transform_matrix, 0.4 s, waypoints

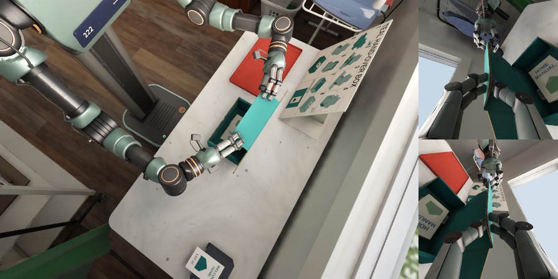R 645 -95 248, 39 90 -20, 42 2 91, 0, tips 0 -6 145, 12 7 145, -12 9 146. L 659 84 248, 26 -95 -20, -41 8 -91, 0, tips 0 7 144, 12 -6 146, -12 -8 146. Base. Camera 683 -278 853, -18 22 -96, 86 51 -4
right matrix: -0.822 0.418 0.388 0.645 0.436 0.022 0.900 -0.095 0.367 0.908 -0.201 0.248; gripper: 0.000; thumb: 0.000 -0.006 0.145; index: 0.012 0.007 0.145; middle: -0.012 0.009 0.146
left matrix: -0.876 -0.408 0.259 0.659 -0.317 0.080 -0.945 0.084 0.364 -0.910 -0.199 0.248; gripper: 0.000; thumb: 0.000 0.007 0.144; index: 0.012 -0.006 0.146; middle: -0.012 -0.008 0.146
base: 0.000 0.000 0.000

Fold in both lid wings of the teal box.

right matrix: -0.872 -0.131 0.472 0.647 0.443 0.197 0.874 -0.095 -0.208 0.972 -0.114 0.214; thumb: 0.000 0.019 0.129; index: 0.012 -0.011 0.136; middle: -0.012 -0.013 0.136
left matrix: -0.927 0.158 0.341 0.660 -0.312 0.179 -0.933 0.085 -0.208 -0.971 -0.116 0.213; thumb: 0.000 -0.017 0.130; index: 0.012 0.013 0.135; middle: -0.012 0.012 0.136
